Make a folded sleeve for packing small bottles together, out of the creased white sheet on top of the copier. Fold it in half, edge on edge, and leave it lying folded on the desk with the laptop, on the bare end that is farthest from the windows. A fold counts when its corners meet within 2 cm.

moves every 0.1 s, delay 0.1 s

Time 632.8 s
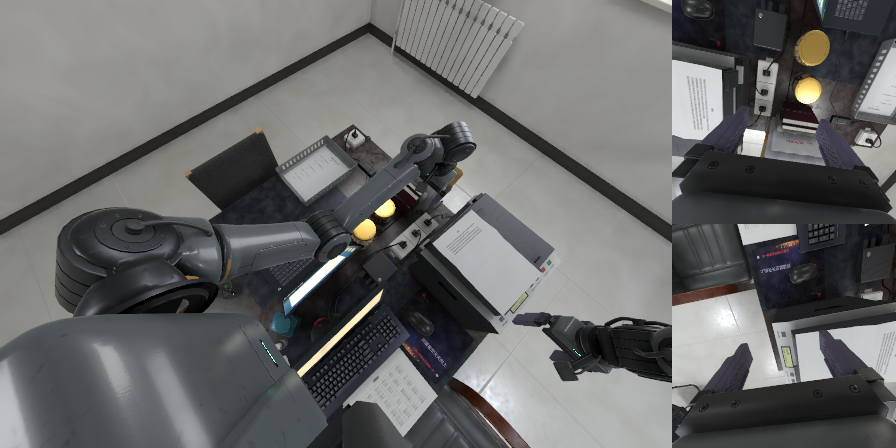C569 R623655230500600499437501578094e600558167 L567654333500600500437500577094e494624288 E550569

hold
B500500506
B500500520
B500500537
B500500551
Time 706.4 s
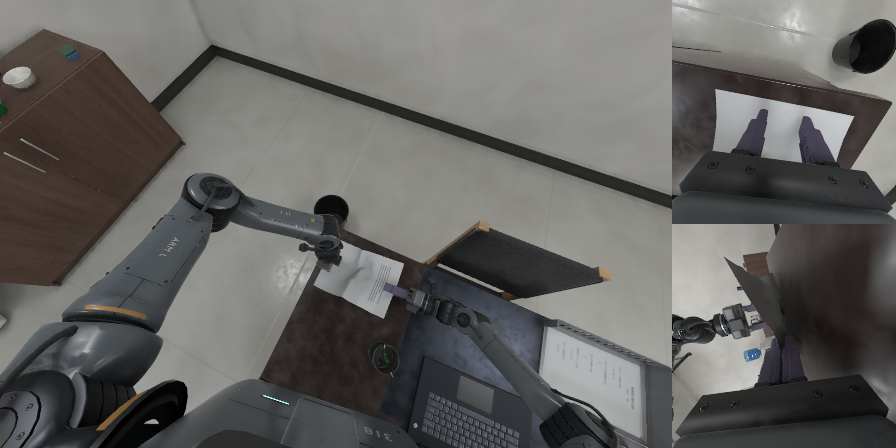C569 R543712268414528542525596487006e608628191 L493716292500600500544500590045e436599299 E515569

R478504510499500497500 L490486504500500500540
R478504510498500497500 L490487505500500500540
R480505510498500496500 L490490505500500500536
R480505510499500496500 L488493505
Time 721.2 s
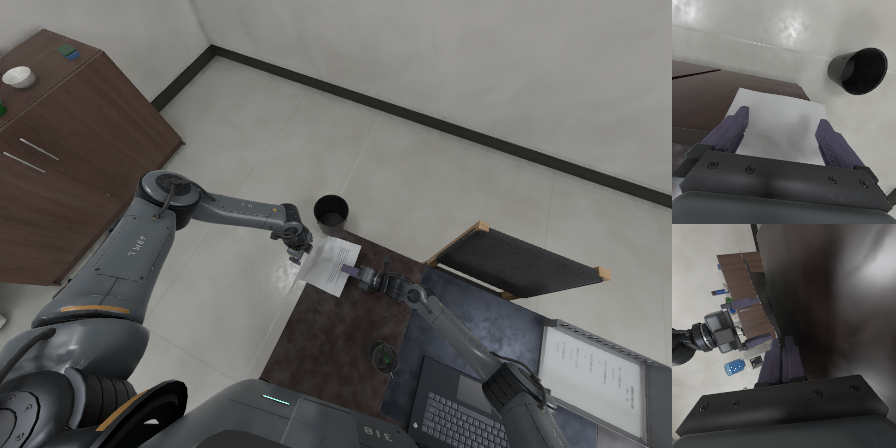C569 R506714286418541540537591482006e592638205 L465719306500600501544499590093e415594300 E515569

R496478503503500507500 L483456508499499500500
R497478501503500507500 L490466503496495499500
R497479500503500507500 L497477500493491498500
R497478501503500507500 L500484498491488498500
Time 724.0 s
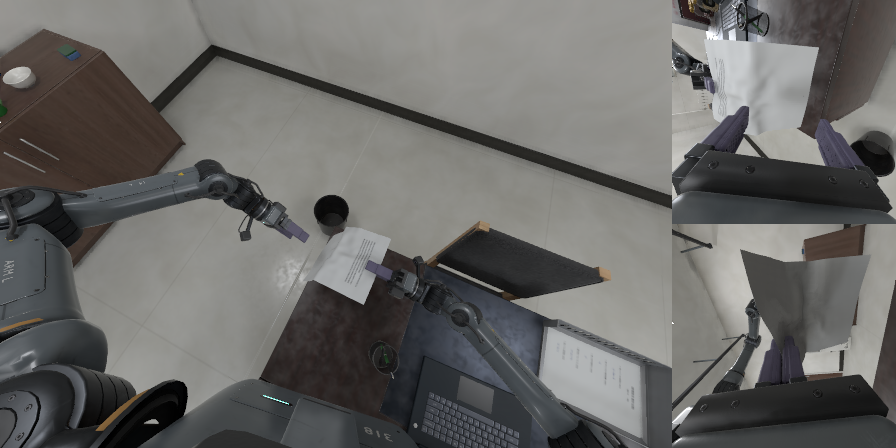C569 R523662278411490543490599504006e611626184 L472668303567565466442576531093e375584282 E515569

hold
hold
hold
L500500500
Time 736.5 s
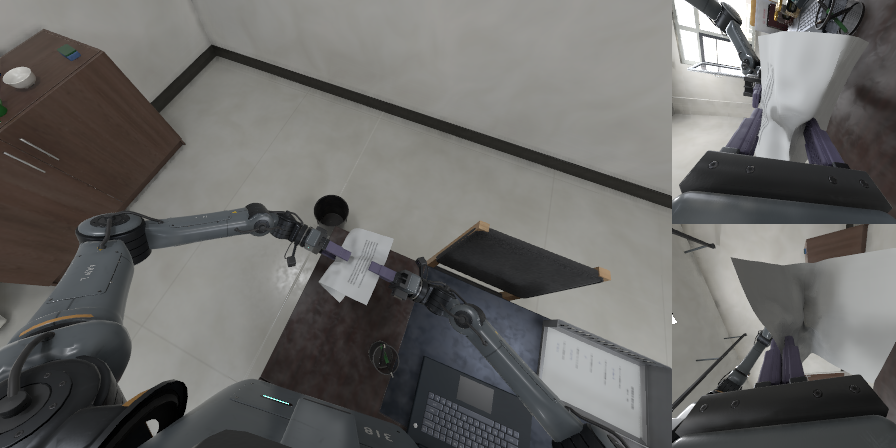C569 R524662277411489543490599504006e611626183 L508670285587525457478597511074e389607283 E515569

L493503504503500508500
L492502505503500508500
L484501507503500507500
L475498511503500505500
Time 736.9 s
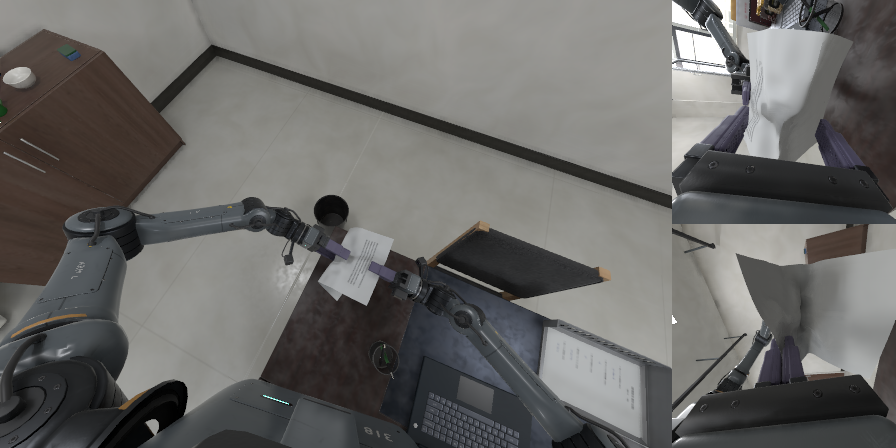C569 R524662277411489543490599504006e611626183 L504671287583537459467593516094e387602284 E515569

L470496513502500504500
L470495514502500504500
L471495514502500504500
L471495514502500504500e488482498
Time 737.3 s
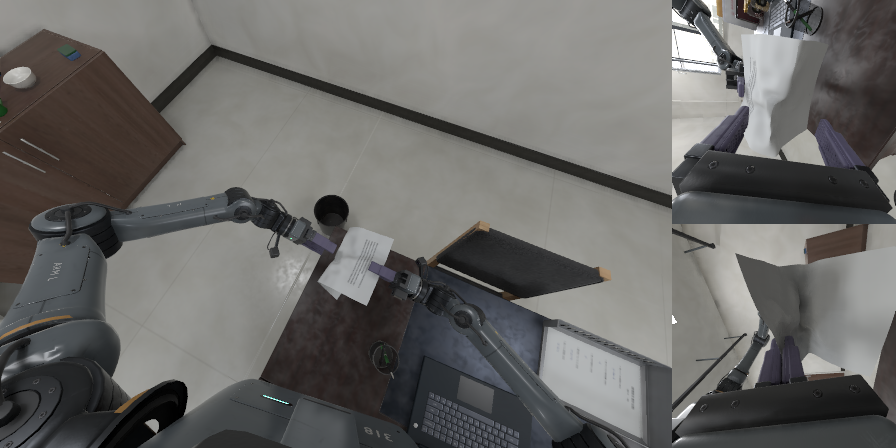C569 R524662277411489543490599504006e611626183 L491669293581544461460590519094e380596282 E515569

L470495514502501504500
L472496514502501504500
L483498508
L495499502500500501500
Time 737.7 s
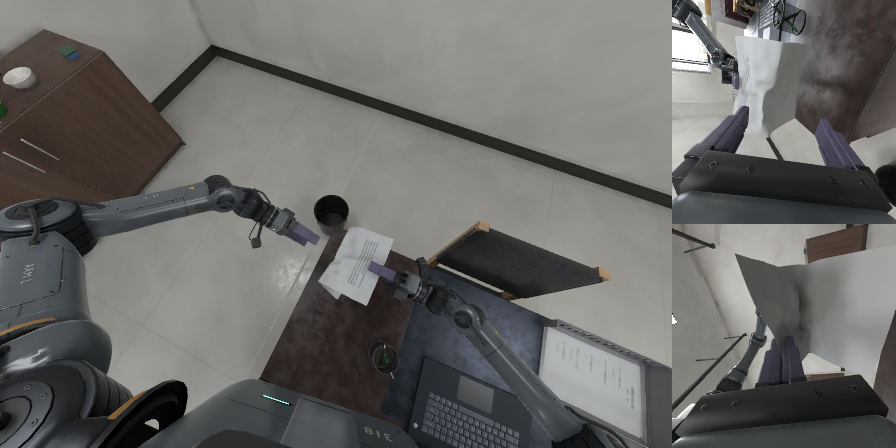C569 R524662277411489543490599504006e611626183 L479668299578550462456587522094e376590281 E515569

hold
hold
hold
hold
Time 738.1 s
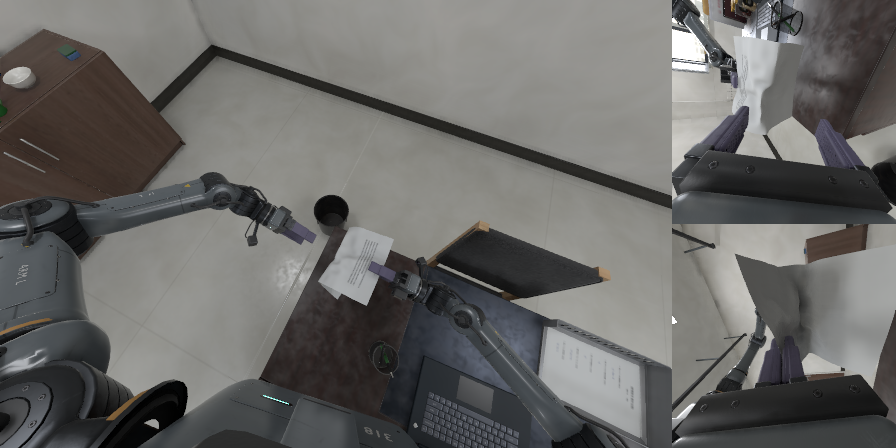C569 R524662277411489543490599504006e611626183 L479667299578550462455587522094e376590281 E515569

hold
hold
hold
R498502501498500494500 L499503500506504498500
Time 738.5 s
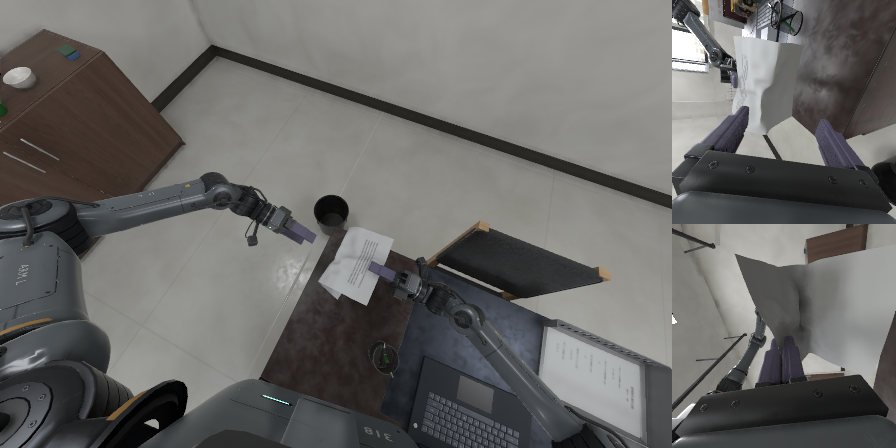C569 R524662277411489543490599504006e611626183 L479667299578550462455587522094e376590281 E515569

R497504502495500489500 L498507501511509497500
R497505502494500487500 L497508501513511497500
R497506502494500487500 L497508501514511496500
R496505502494500487500 L497508500514510496500
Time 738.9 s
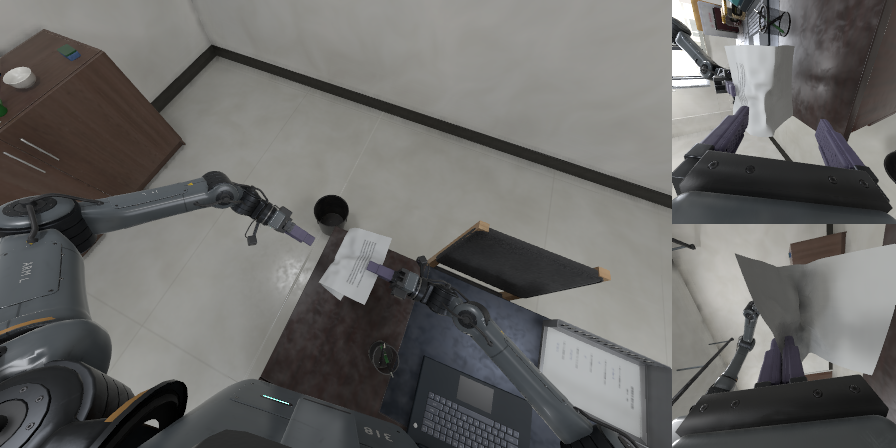C569 R523664278410506543506600497006e614622184 L478670300575553460463583541094e378589283 E515569

R496505501494500487500 L497507501513510496500
R497505501494500487500 L497507501513511496500
R497505501493500487500 L498508502514511497500
R497505502493500487500 L498508501514510497500
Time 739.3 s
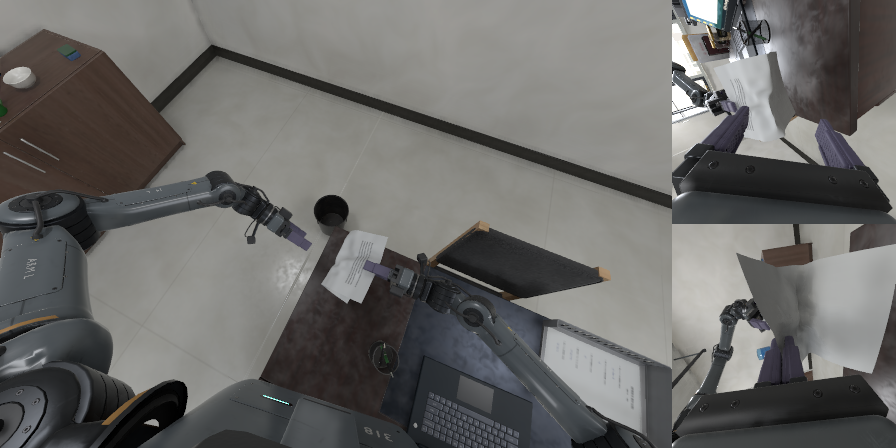C569 R521666279414528542525596488006e617620187 L476674300572556460477575563094e380589284 E515569

R497506501494500487500 L497507501513510496500
R497506501494500487500 L497508501513511496500
R497506501494500487500 L498508501513511497500
R496507502494500487500 L498507501513510497500e503495504
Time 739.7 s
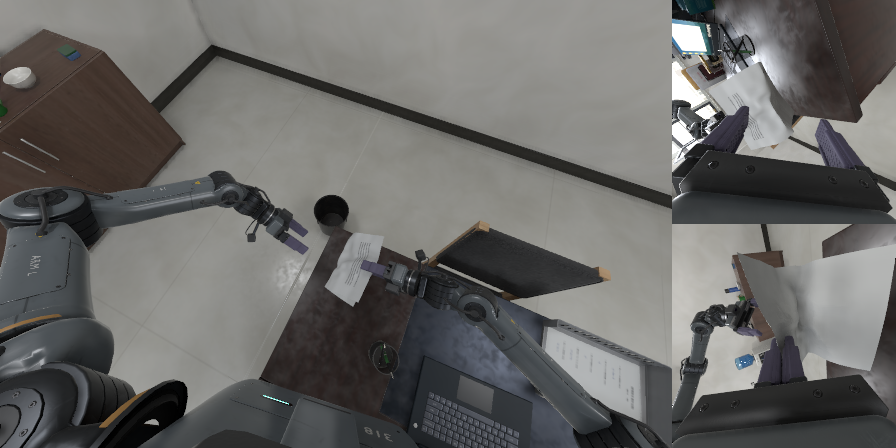C569 R520669279421548538543588479006e617619193 L476677301569560460493561579094e381588286 E515569

R495510502493500487500 L497508501513510496500e502495503
R494514503493500487500 L497508501514510496500
R493517503494500487500 L498508501514510496500
R492518503494500487500 L498507501513511496500
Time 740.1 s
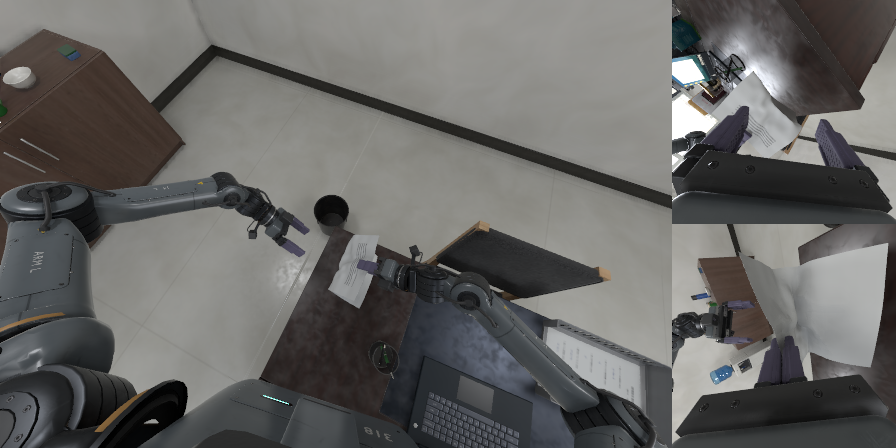C569 R518674280432566533559575471006e613621202 L474680301567564462510543590094e382587287 E515569

R493518503494500487500 L498508501513511497500
R493518504494500487500 L499507502514510497500
R494518503494500487500 L499507501514510496500
R494516502495500490500 L498508501513510496500
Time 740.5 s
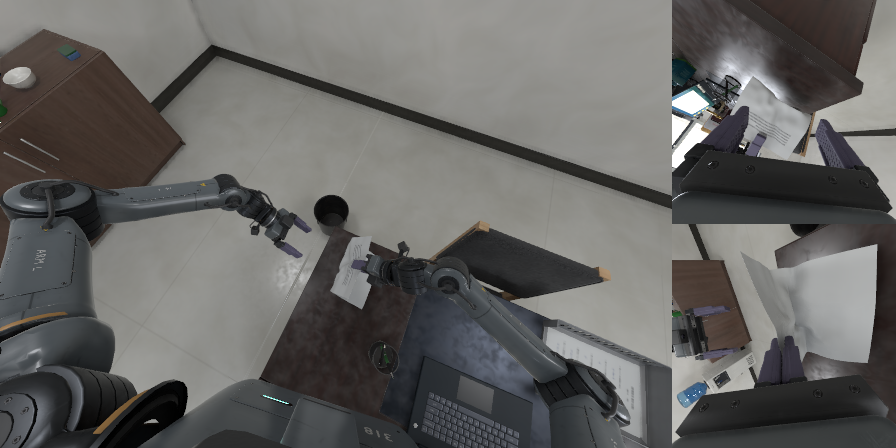C569 R515682282446580526572560465006e606625214 L474684301565568465527523594094e383587288 E515569

R495513502497500494500 L499508501513510497500
R496512502498500496500 L500510500512509497500
R496511502499500497500 L501513500510508497500
R495511502499500498500 L502519499506505498500
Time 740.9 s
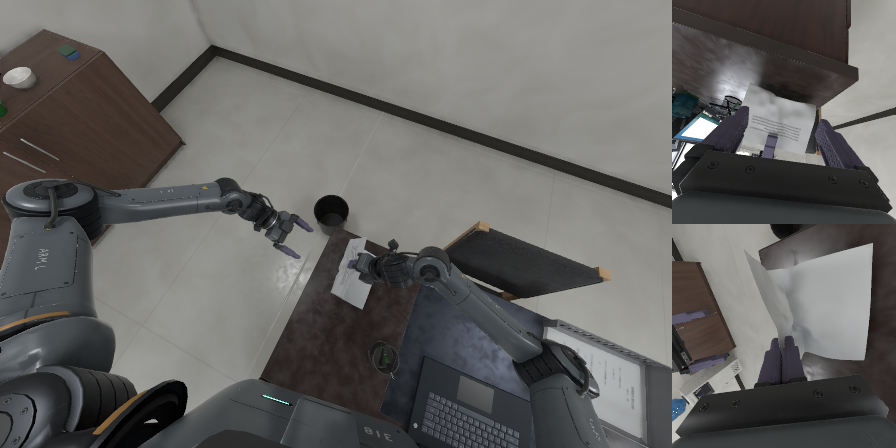C569 R513688283454586522577551462006e601626219 L474688302564570468541504591094e384588288 E515569

R496512502499500498500 L505525498
R496511501499500498500 L507528496e515514505
R496511501499500498500 L509527496
R496511502499500497500 L509527496
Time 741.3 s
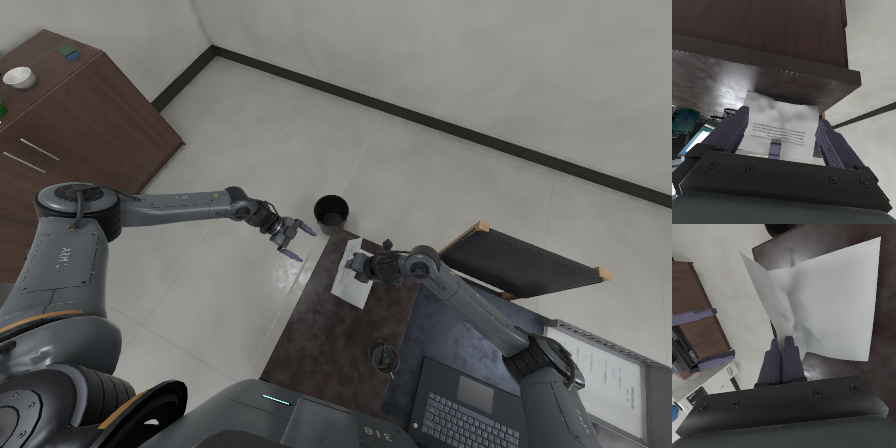C569 R510693284456588521579548461006e598628221 L476699301564570469544500590094e390594290 E515569

R496510502 L508526496
R498506501499500499500 L505516497
hold
R500500501
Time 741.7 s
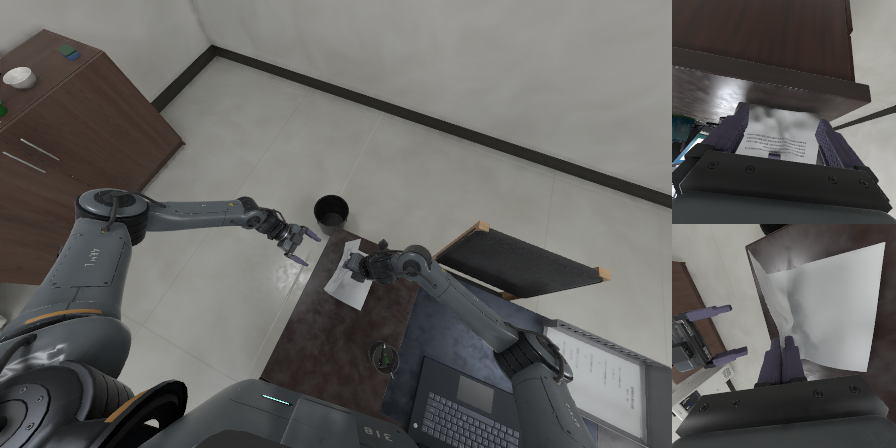C569 R509697284459589519580546461006e596629223 L479708299564570469544500590094e394599290 E515569

hold
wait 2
L500500500
R500501500500500499500
R500503500500500498500
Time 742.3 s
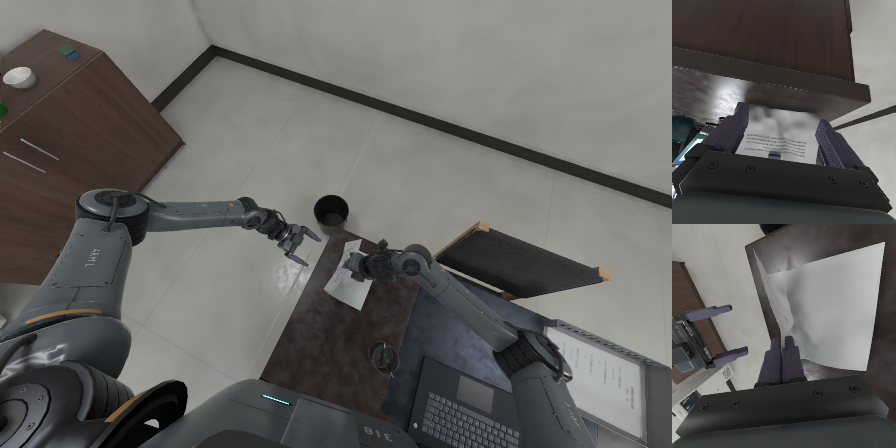C569 R509697284459589519580546461006e596629223 L479707299564571469544500590094e394599290 E515569

R500504500499500497500
R500505500498500497500
R500504500498500497540
R500502500499500498540
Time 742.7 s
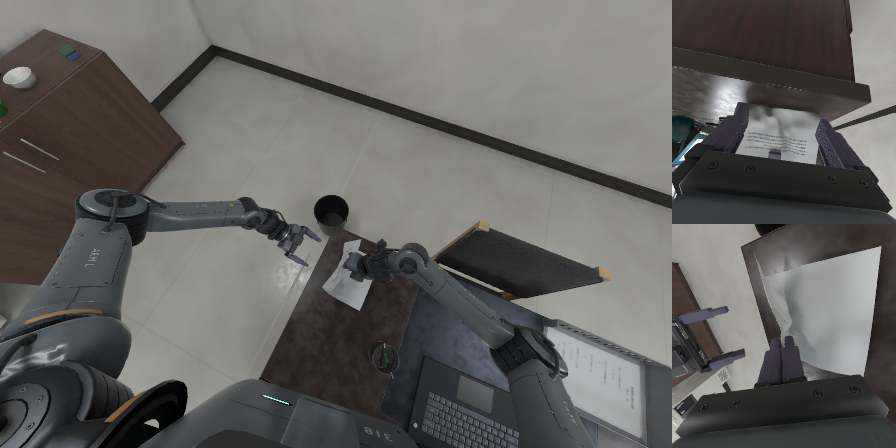C569 R509699284462591518582542460006e594629225 L479707299564571469544500590094e394599290 E515569

R500501499500500500540
R500501499500500500540
R500500500500500500540
R499500500500500500540
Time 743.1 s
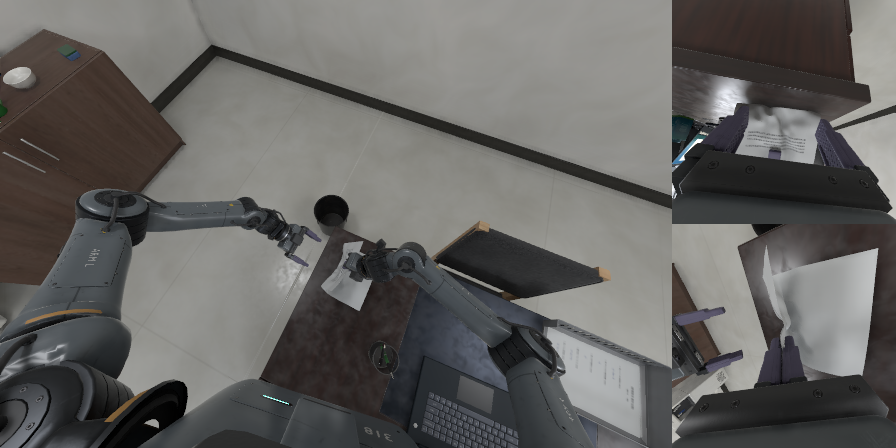C569 R509699284463591518582541460006e594629225 L479707299564571469544500590094e394599290 E515569

R500500500500500500540
R500500500500500500540
R500500500500500500540
R500500500500500500529
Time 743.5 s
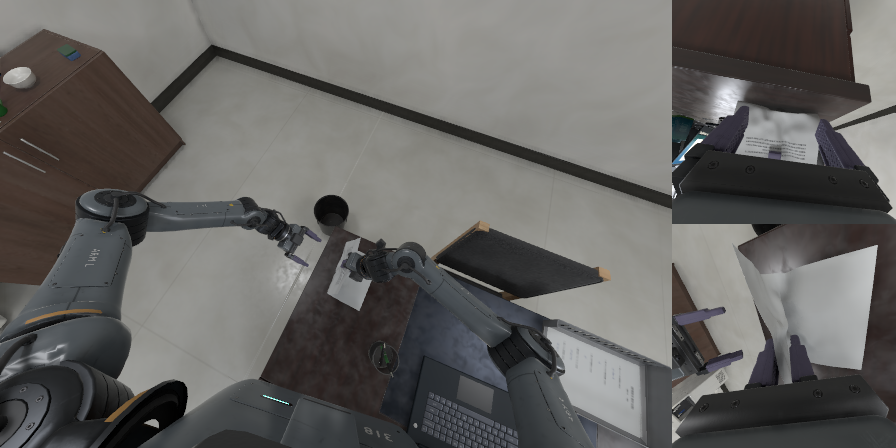C569 R509699284463591518582541460034e594629225 L479707299564571469544500590094e394599290 E515569

hold
hold
hold
hold
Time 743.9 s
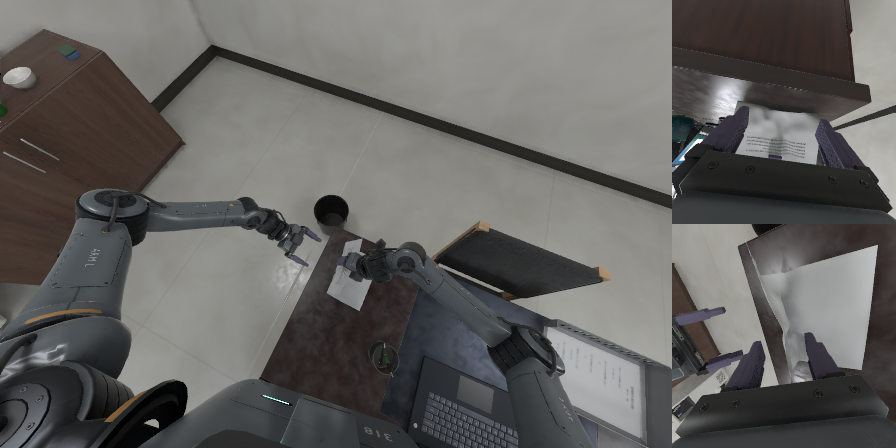C569 R509699284463591518582541460056e594629225 L479707299564571469544500590094e394599290 E515569

hold
hold
hold
hold
R502495499
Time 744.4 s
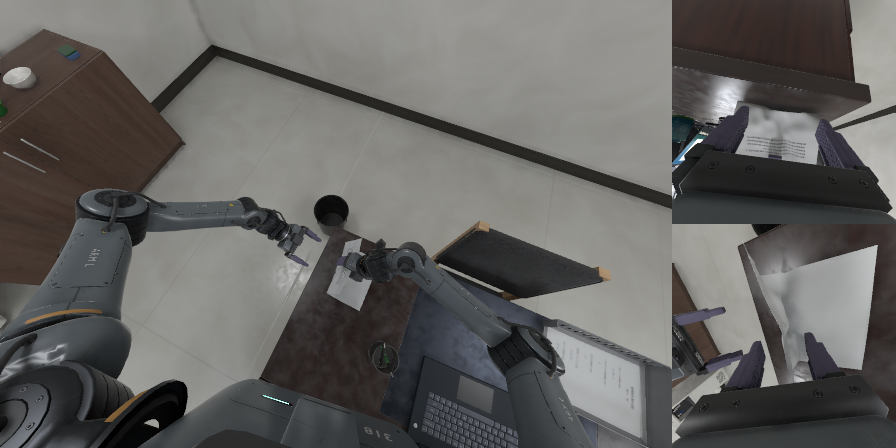C569 R509699284463591518582541460056e594629225 L479707299564571469544500590094e394599290 E515569

R506484497
R510475496501500501500
R512472496
R513473494500500502500
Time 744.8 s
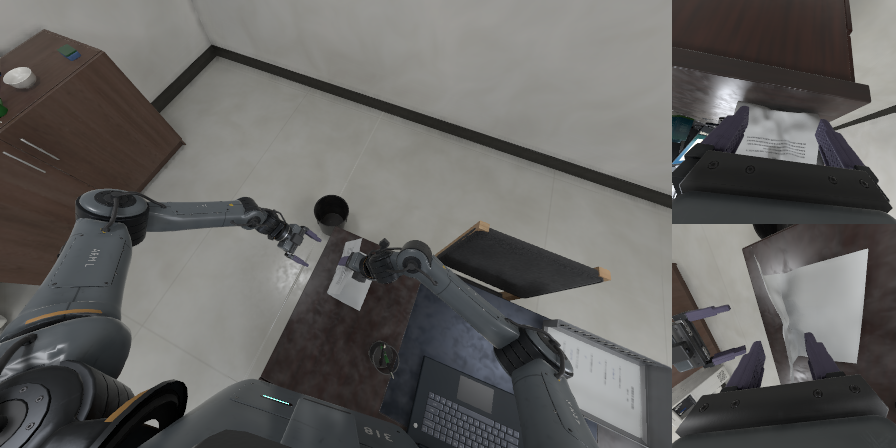C569 R512691283462591519581542460056e599626224 L479707299564571469544500590094e394599290 E515569

R513475493
R514479493500502501538
R515485494500509501500
R516491493500515500500
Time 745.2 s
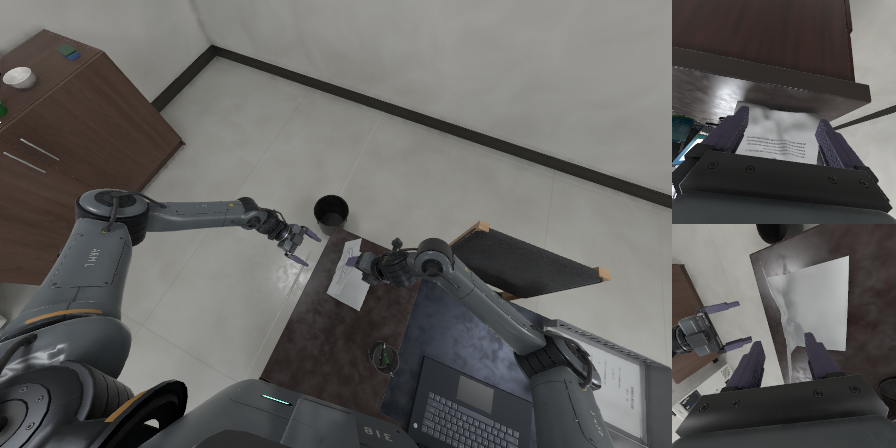C569 R519681280461590521579544458056e605622220 L479707299564571469544500590094e394599290 E515569

R516495492500517500500
R517497492500518500500
R518498492500518500500
R517500492500518500500
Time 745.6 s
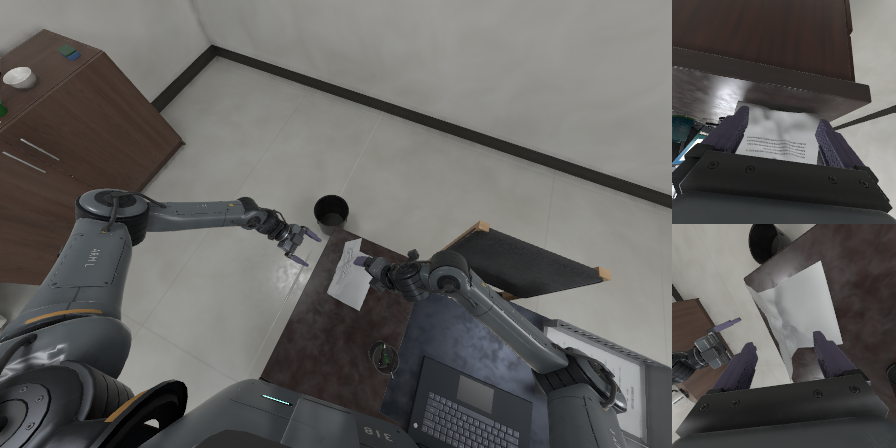C569 R526678276468590530565544438093e610622212 L479707299564571469544500590094e394599290 E515569

R516502493500518500500
R514504494499518501500
R511506495497517502500
R509509496495515504500
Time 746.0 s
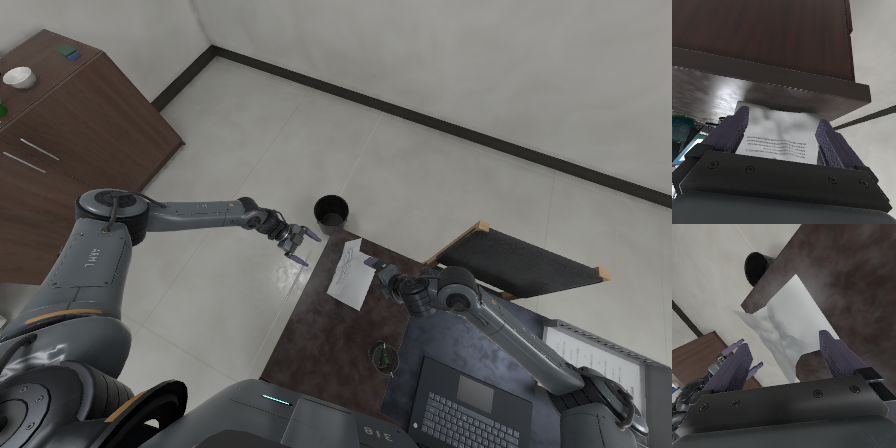C569 R533680273476590537545544422094e612622205 L479707299564571469544500590094e394599290 E515569

R507511497493515506500
R505512497492514508500
R503513498492514508500
R503515498492514508500
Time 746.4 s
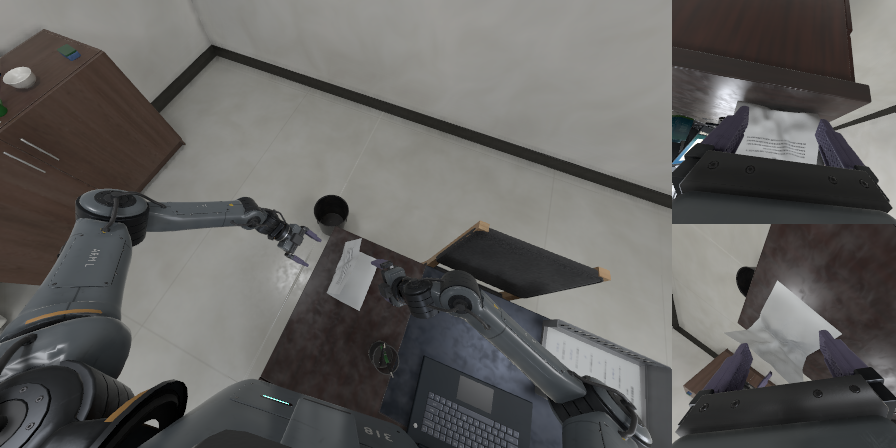C569 R535685272475591533522538410094e612623202 L479707299564571469544500590094e394599290 E515569

R502516499492514508500
R501517499492513508500
R500517499492513508500
R501516500492514508500
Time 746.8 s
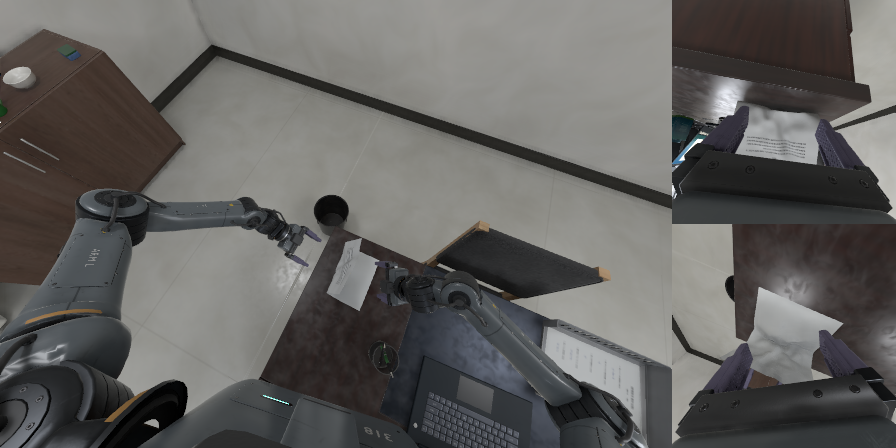C569 R536692271470591527498528404094e611625199 L479707299564571469544500590094e394599290 E515569

R501516500492514508500
R502517500492514508500
R501517499492514508500
R501516500492514509500
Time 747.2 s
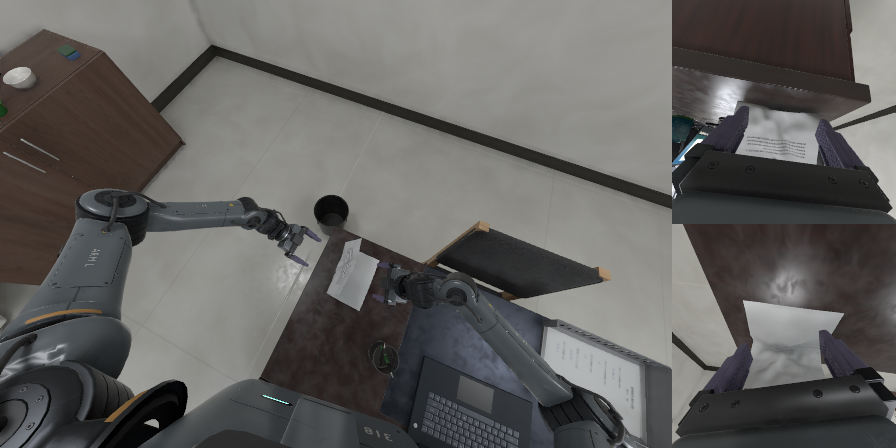C569 R536699271464590523475514404094e609627197 L479707299564571469544500590094e394599290 E515569

R501516500492514509500
R501514500493511507500
R500507500496506503500
R500502500
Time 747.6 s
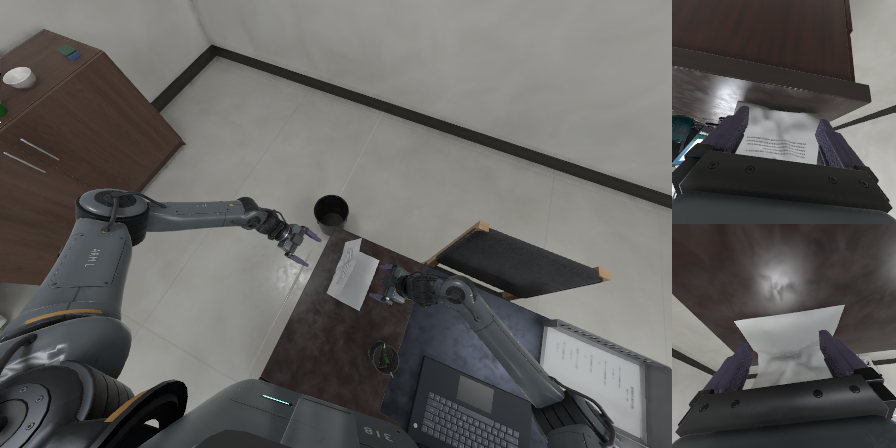C569 R537706271457588520457500410094e607629196 L479707299564571469544500590094e394599290 E515569

hold
hold
R494508501
R487517502
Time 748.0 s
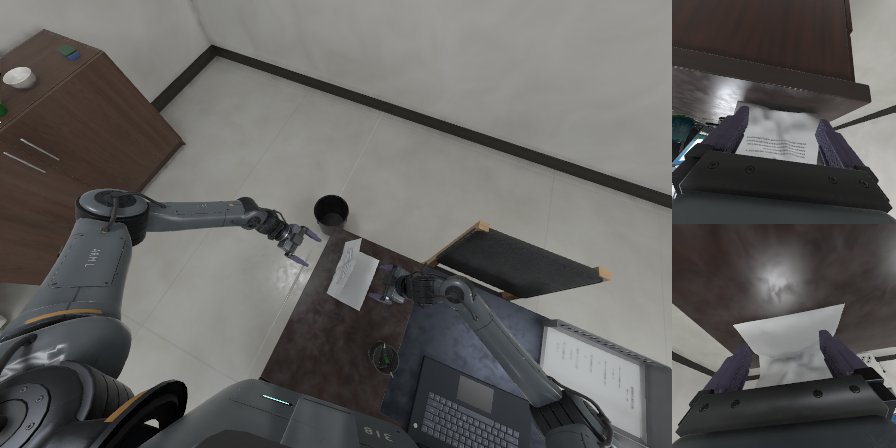C569 R536707271458588520456500410094e606630196 L479707299564571469544500590094e394599290 E515569

R483520502
R485519503
R489517503
R492515502
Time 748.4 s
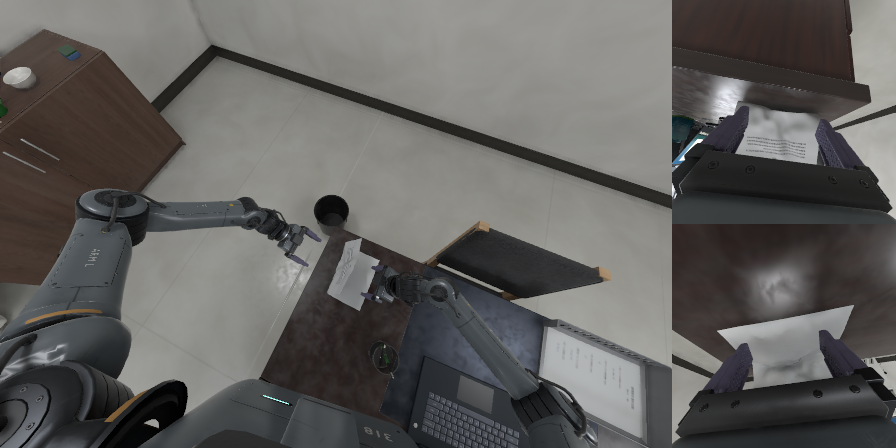C569 R529715273457588520456499410094e600634198 L479707299564571469544500590094e394599290 E515569

R494513502
R495511501
R497506501
hold
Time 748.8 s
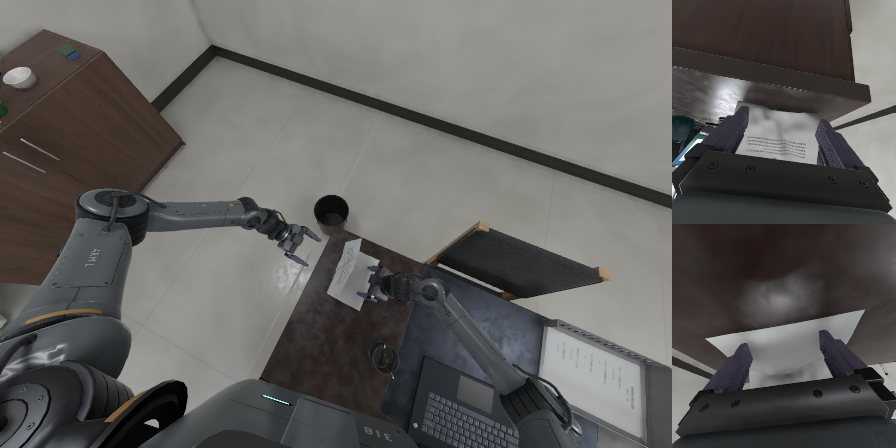C569 R527720273457588520456499410094e597636199 L479707299564571469544500590094e394599290 E515569

hold
hold
R500501500
R500502500
R500503500
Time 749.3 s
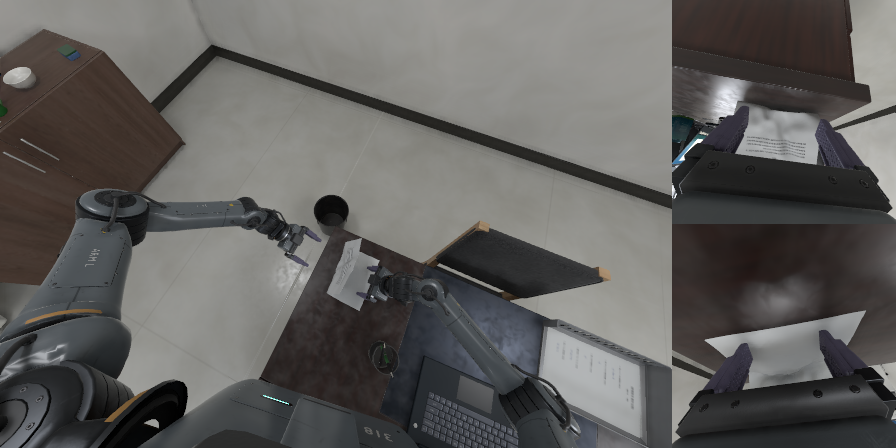C569 R527721273457588520456500410094e597636199 L479707299564571469544500590094e394599290 E515569

R500503501
R500503500
R500502500
R500503500
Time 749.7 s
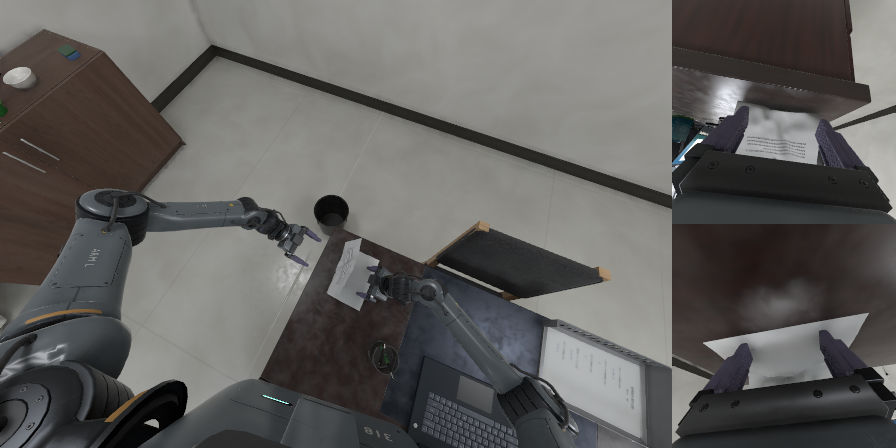C569 R527722273457588520456500410094e597636199 L479707299564571469544500590094e394599290 E515569

R500503500
R501503500
R500500500
hold
R500500500
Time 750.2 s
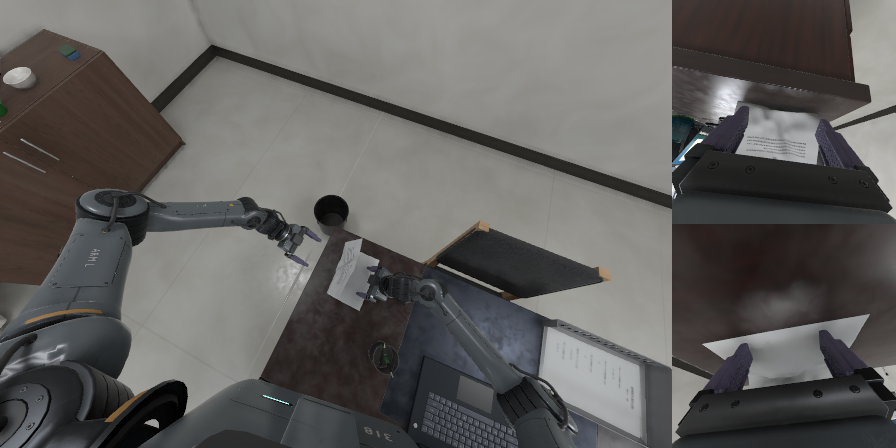C569 R527722273457588520456500410094e596637199 L479707299564571469544500590094e394599290 E515569

hold
hold
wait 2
L501500499500500500491
R500500500501500503500 L507501497
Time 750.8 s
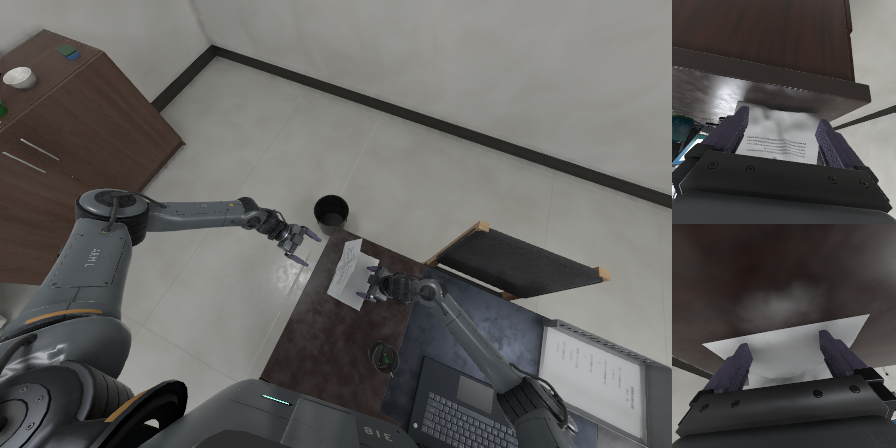C569 R527722273457588520456500410094e597637199 L479707299564571469544500590094e394599290 E515569

R501500500503500506500 L513501494500499500500
R502500499503500506500 L516501493
R501501499503500506500 L515501492500499500500
R500501500504500507500 L515502493
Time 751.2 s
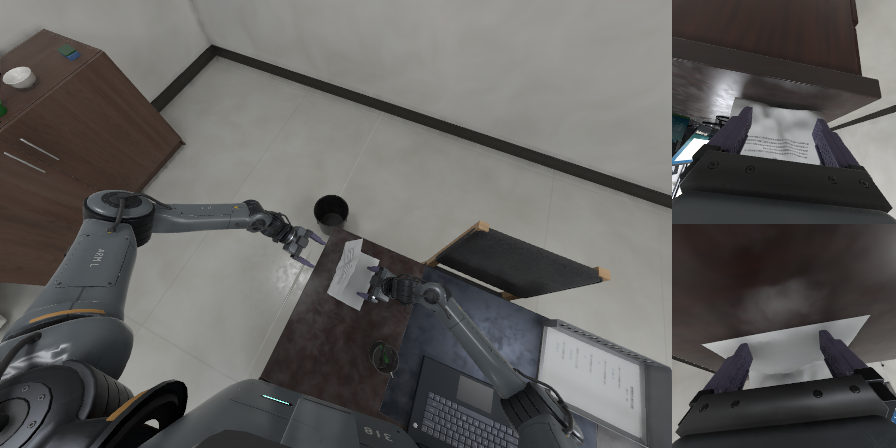C569 R527722273450583524456500410094e598636196 L485708296564571470543500590085e396601290 E515569

R500501499504500507500 L515502493500499500500
R501501499503500506500 L516501493
R500502499503500506500 L515501493500499500500
R500502499503500506500 L515501492
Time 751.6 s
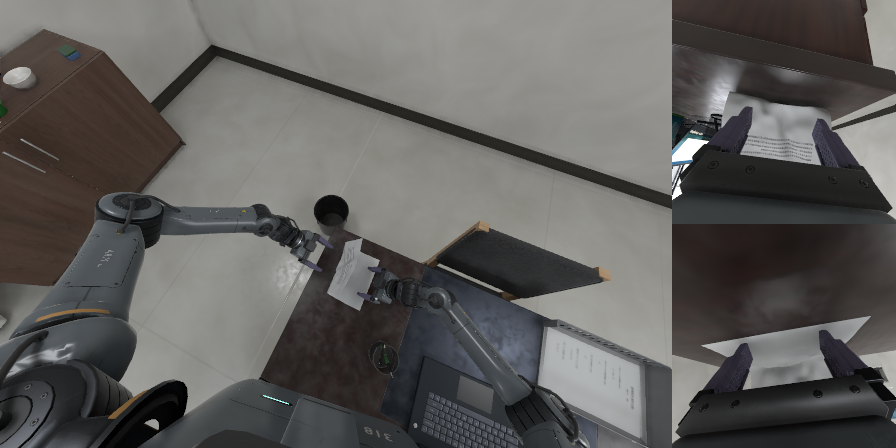C569 R527722273442576528456500410094e599636193 L492709293564571471542500591085e399603290 E515569

R501502499503500506500 L515501492500499500500
L513503494
R500502499501500501500 L512504495
L511505495
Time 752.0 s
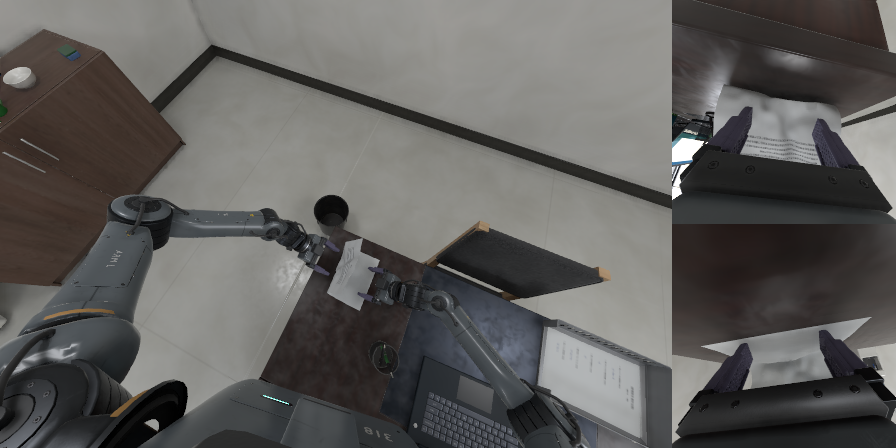C569 R528721273437571530456500410094e599636192 L498710290565571471541500591085e403606290 E515569

L510505495
L509504495501500502500
L508503496502500505500e510498505
L506503496503500507500e511496507
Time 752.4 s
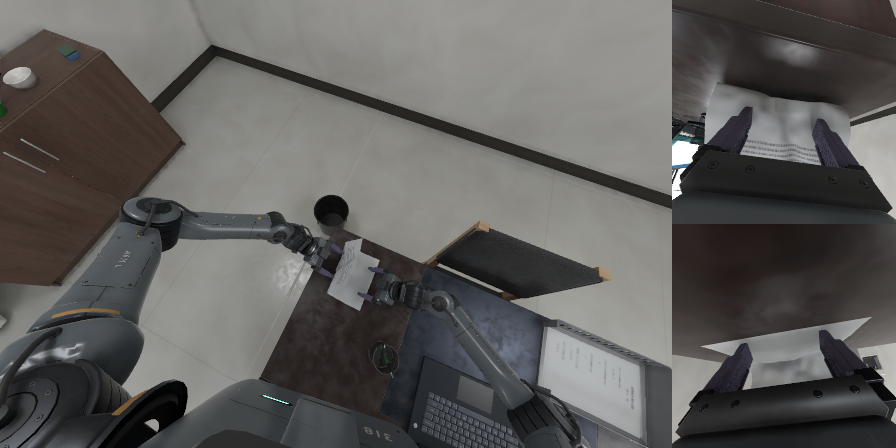C569 R528721273437571530456500410094e599636192 L502712288562573472541500591085e407607291 E515569

L505504496503501507500
L504505496503501508500
L504504497504500508500
L504505497504500508500
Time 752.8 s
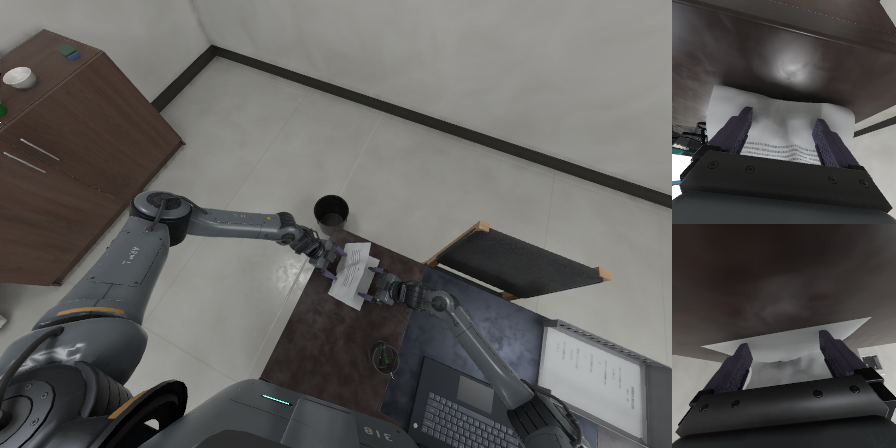C569 R528721273437571530456500410094e599636192 L504713287553581476541500591085e411606293 E515569

L503506496504501509500
L504506497504501509500
L503505497503501508500
L502506498503500508500
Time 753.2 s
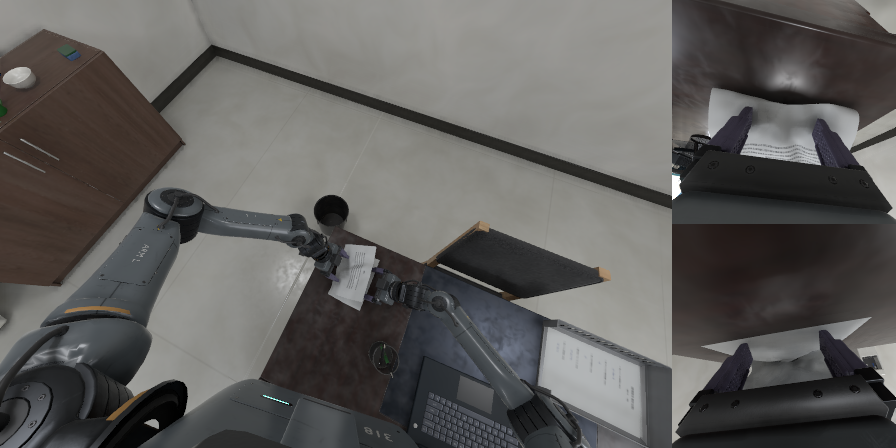C569 R528721273437571530456500410094e599636192 L506716285542588480543500590085e418606295 E515569

L503506498504500508500
hold
L500501499501500502500
L499500500
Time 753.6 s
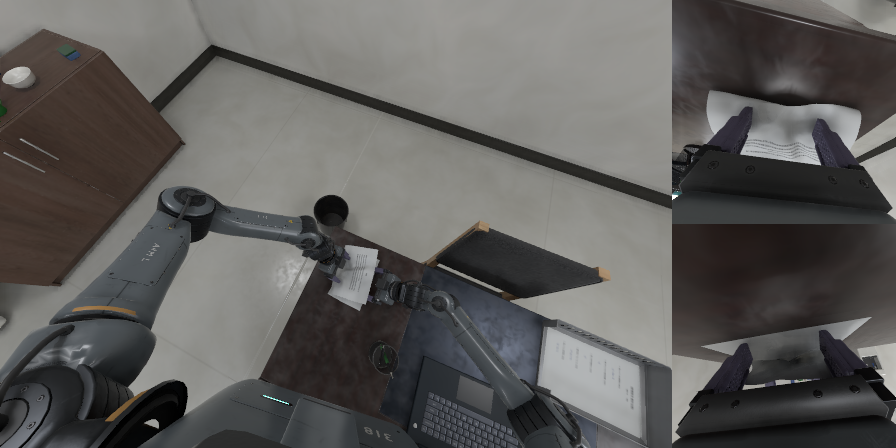C569 R528721273437571530456500410094e599636192 L506717285535592484543500590084e423607296 E515569

hold
hold
hold
L500491500500500500509
L500483500
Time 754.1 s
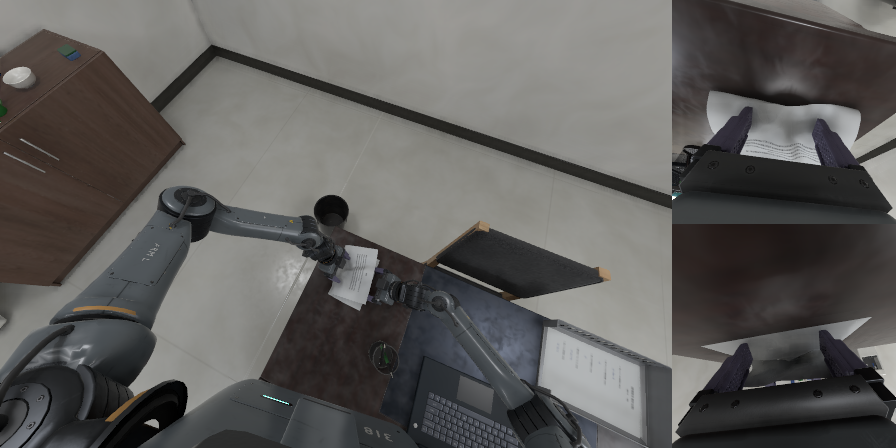C569 R528721273437571530456500410094e599636192 L506716285535592484543500590085e422606296 E515569

L501480500500499500500
L504482499499498500500e498489505
L507483498499497500500
L511485497500496500500
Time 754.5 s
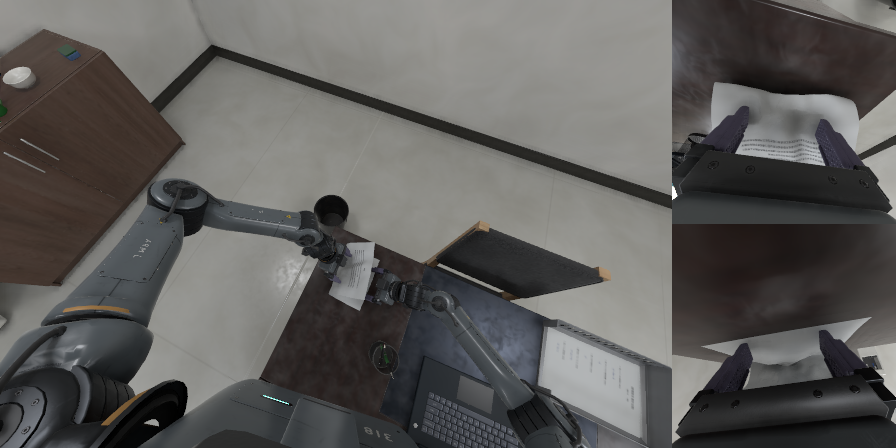C569 R528721273437571530456500410094e599636192 L508707285536592484540500592094e421601298 E515569

L511492496500496500500
L512497495
L510504496500499500500
L509510496
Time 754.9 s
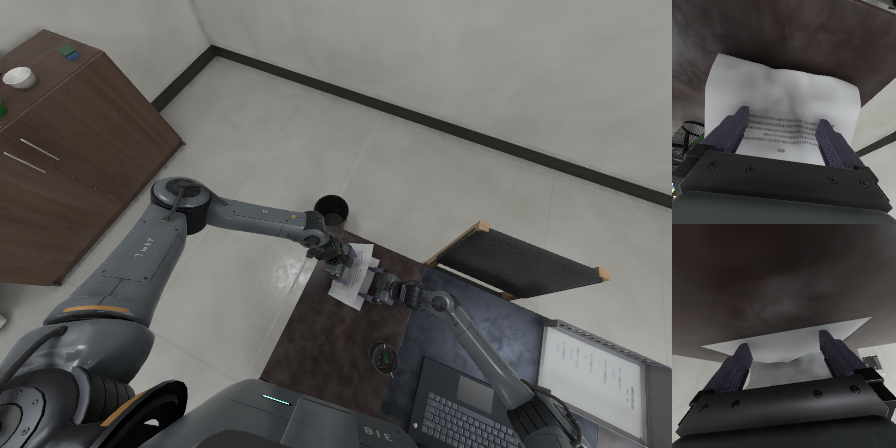C569 R528721273437571530456500410094e599636192 L513706283537592486536500593094e424602298 E515569

L507512496
L505512498
L503511498
L502511499
